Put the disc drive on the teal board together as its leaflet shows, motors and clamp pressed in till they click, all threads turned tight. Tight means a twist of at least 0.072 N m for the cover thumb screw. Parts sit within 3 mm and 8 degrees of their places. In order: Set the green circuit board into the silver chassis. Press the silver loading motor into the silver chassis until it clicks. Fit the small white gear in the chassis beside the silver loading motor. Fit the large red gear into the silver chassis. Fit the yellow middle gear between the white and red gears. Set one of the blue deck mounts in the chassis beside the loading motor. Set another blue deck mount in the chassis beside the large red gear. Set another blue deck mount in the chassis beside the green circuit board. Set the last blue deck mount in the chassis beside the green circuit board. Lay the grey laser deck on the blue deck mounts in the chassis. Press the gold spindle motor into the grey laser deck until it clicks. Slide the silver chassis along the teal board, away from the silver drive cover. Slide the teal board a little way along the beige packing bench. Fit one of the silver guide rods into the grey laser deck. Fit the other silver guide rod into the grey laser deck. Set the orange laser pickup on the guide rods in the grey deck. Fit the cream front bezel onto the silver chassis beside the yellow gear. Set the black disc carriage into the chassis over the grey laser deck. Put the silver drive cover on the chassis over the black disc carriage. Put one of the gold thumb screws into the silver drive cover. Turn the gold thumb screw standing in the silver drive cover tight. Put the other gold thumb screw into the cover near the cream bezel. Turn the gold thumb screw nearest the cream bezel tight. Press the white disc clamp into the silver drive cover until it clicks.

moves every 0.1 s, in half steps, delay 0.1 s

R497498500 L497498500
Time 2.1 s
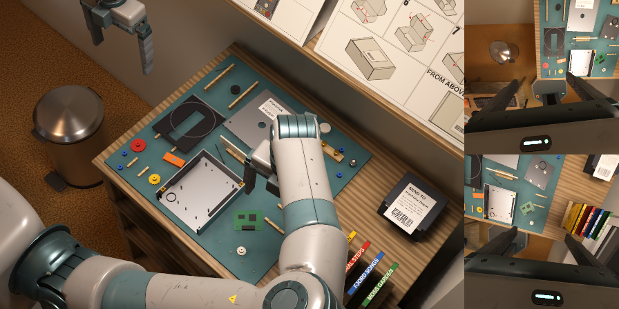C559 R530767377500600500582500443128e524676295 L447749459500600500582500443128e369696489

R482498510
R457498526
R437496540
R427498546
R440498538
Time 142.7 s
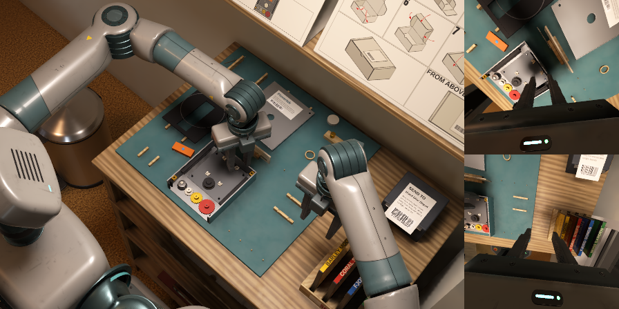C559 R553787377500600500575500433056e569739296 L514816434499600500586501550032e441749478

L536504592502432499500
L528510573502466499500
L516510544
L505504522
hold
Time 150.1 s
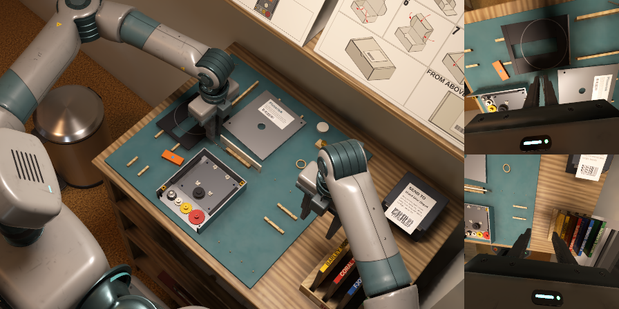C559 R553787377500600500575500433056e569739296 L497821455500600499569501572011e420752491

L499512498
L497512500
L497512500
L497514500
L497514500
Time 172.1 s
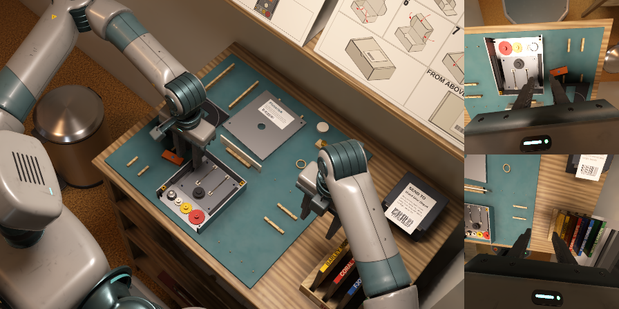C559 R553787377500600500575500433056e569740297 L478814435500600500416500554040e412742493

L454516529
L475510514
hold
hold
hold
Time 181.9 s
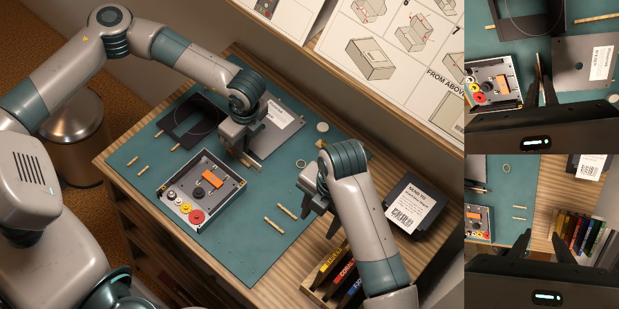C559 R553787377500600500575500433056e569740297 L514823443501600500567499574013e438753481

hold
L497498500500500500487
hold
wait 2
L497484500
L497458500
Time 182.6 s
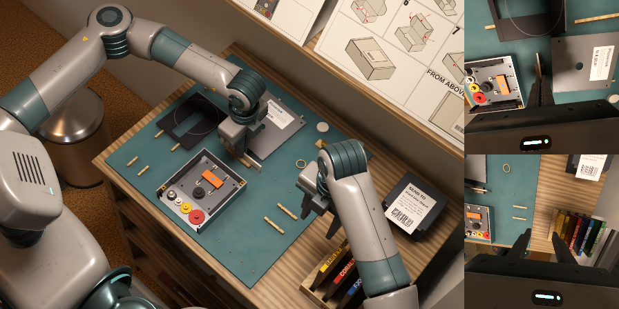C559 R553787377500600500575500433056e569740297 L514823443501600500567499574003e438753481

L487432488
L469418466
L446430443e490454503
L428454425e487468506
L418478412498500501500e487478506
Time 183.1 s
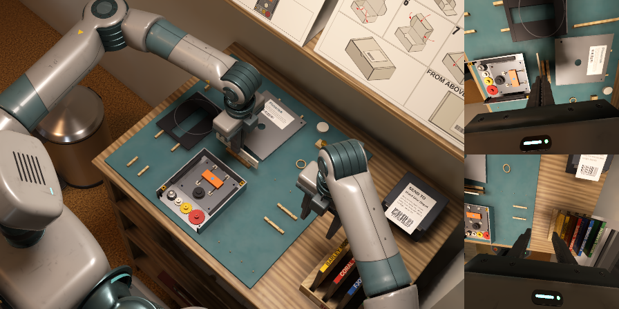C559 R553787377500600500575500433056e569740296 L509810436501600501567499574003e436744481

L413494406
L411498405
L411500405
L411502405
L413502403
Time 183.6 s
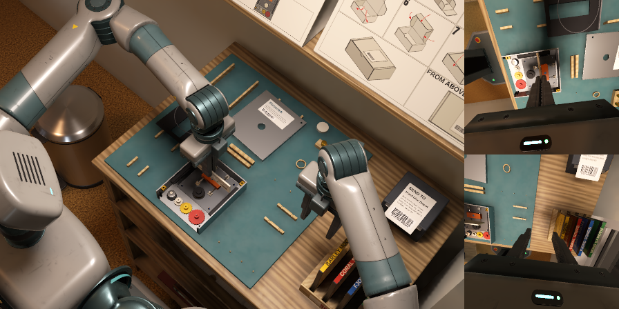C559 R553787377500600500575500433056e569740297 L491808417501600501567499574003e436741481

L422510414
L437522432
L458526457
L478518477
hold
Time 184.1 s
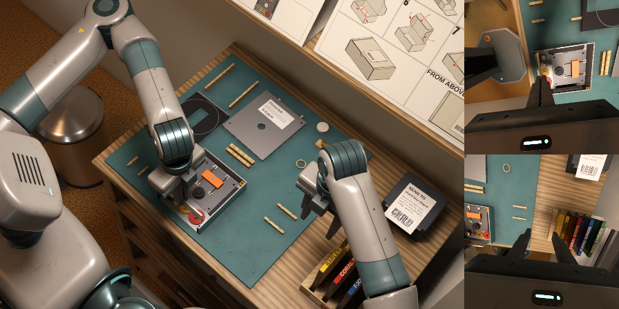C559 R553787377500600500575500433056e569740297 L477812402501600500567499574003e440742478

hold
hold
hold
L497500500
L497504503500502500500
L497506503
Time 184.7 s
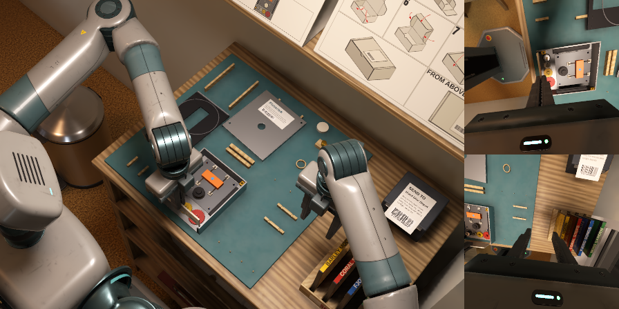C559 R553787377500600500575500433056e569740297 L476813401500600500567500574003e440743478

L497510503
L497510500
L497512500
L497512500
L497512500
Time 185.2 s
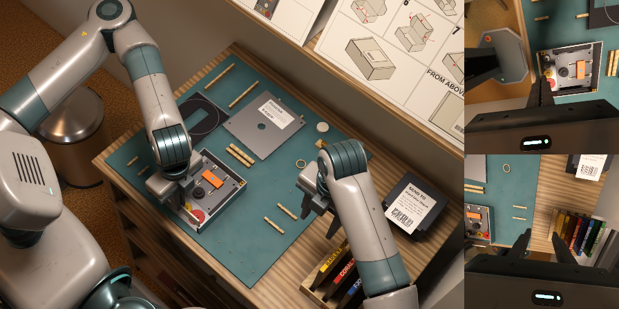C559 R553787377500600500575500433056e569740297 L476815401500600500568500573003e440745478

L497512500
L499512498500500500500
L497514500
L497512500
L497512500
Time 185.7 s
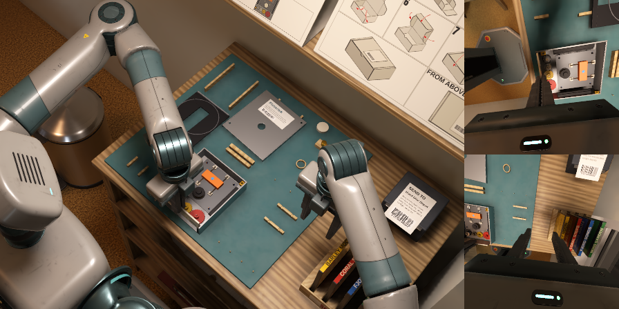C559 R553787377500600500575500433056e569740297 L476818401500600500568500573003e441747478

L497510500
L497512500
L497512500
L497512500
L497512500
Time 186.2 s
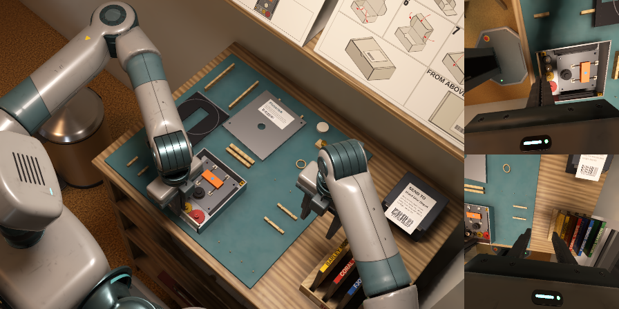C559 R553787377500600500575500433056e569740297 L476821401500600500568500573003e441749478

L497508500
hold
hold
L497498500
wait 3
L497498500500500500513
hold
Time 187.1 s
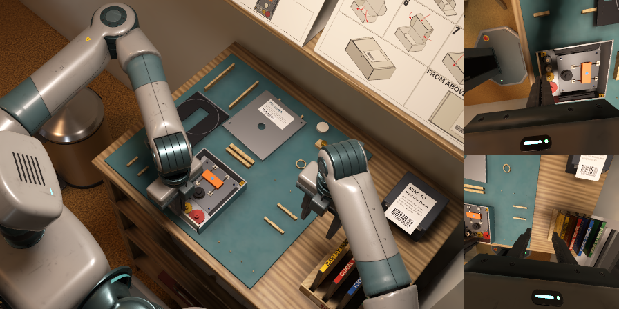C559 R553787377500600500575500433056e569740297 L476822401500600500568500573005e441750478

hold
hold
L497488500
L499462498
L499438508500496500500
L501428536501482502500
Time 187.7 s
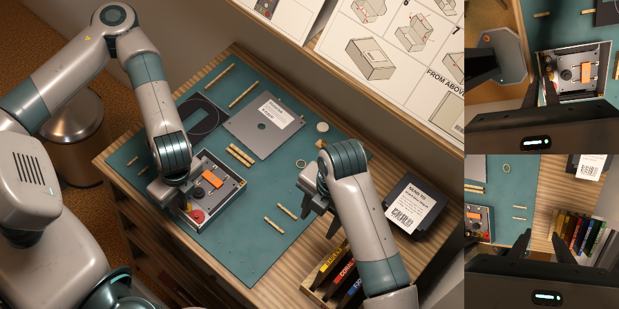C559 R553787377500600500575500433056e569740297 L476818401500600500568500574016e440746478

L503440571501462502500
L506468605503436503500
L508492627503416503500
L509508637502404506500
L508514640501402504500
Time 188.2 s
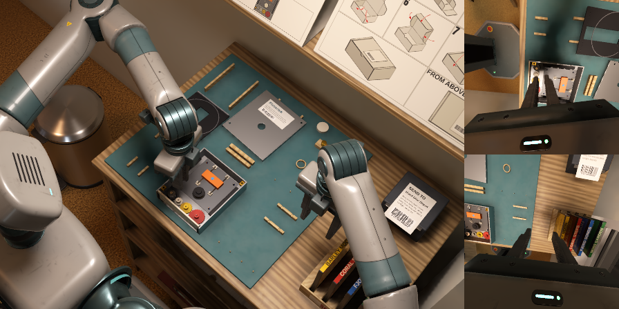C559 R553787377500600500575500433056e569740297 L478810420498600500534500594016e425742487

L507514638501400504500e423510536
L509514637501400504500e429508531
L509514637501400504500e437506525
L509514637500404506500e444512521
L509518637498410504500e452516517
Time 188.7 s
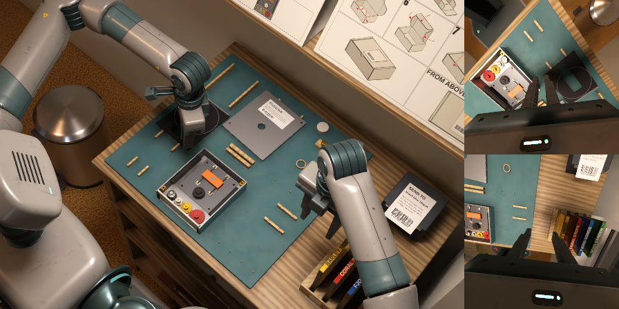C559 R553787377500600500575500433056e569740296 L481813450494600497460501592016e410744494

L509526621500424503500e462522514
L505548583501452502500e481530508
L502556543e495532504
L500542513
hold
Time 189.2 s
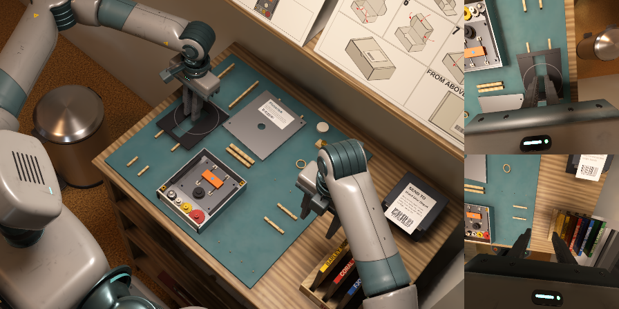C559 R553787377500600500575500433056e569740296 L482822470493600493426500567016e405750496

L499504498
hold
hold
L499498498500500500491
hold
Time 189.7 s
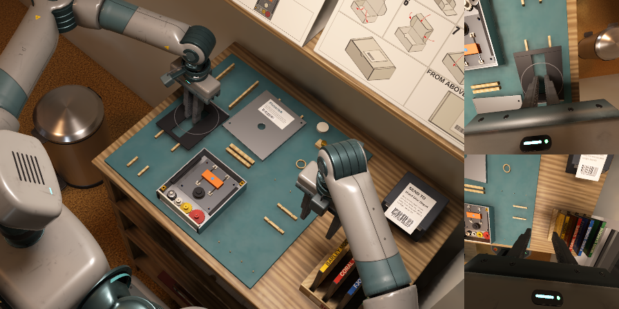C559 R553787377500600500575500433056e569740296 L483823470494600494426500567015e405750496

hold
L497498500
L497500500
L497502500500500497500
L498504501
L498508501
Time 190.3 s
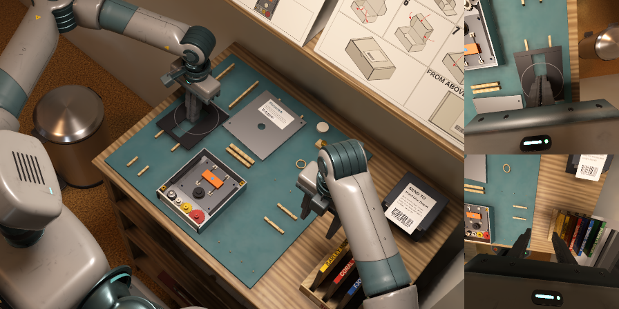C559 R553787377500600500575500433056e569740296 L483824470494600494426500567003e404750496

L500510500
L499510498
L499508498
L497504500
hold
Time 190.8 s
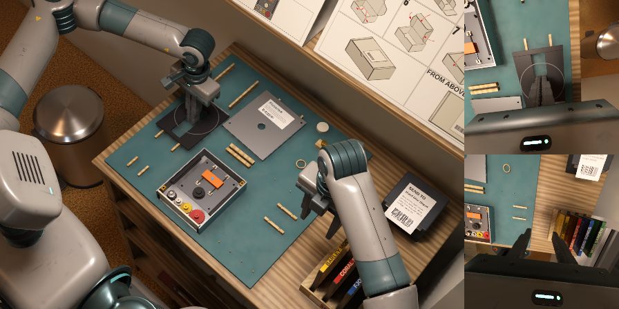C559 R553787377500600500575500433056e569740296 L483826470495600494426500567003e404751497

hold
hold
L497498500500500500513
hold
hold
hold
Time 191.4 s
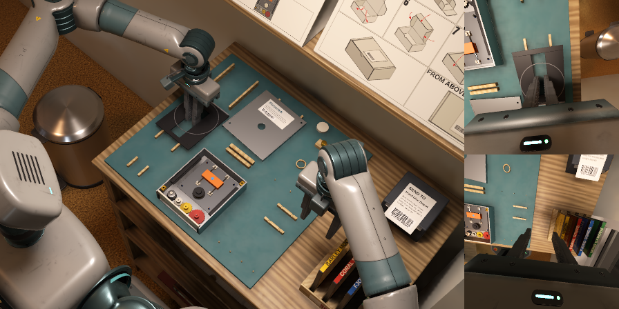C559 R553787377500600500575500433056e569740296 L483826470495600494426500567013e404751497

L497488497
L499460493
L502436477500506500500
L505432454500520500500
L507446434502546499500
L507468431502578499500
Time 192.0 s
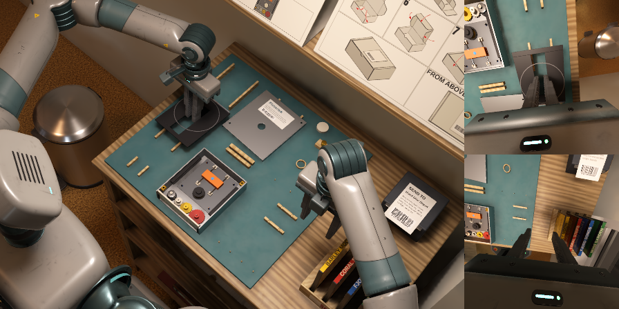C559 R553787377500600500575500433056e569740296 L483817465494600494431500572013e407746495

L505486438500604497500
L504496446500618497500e538500486
L506498448500624497500
L506498448500626497500
L507498447499626496500
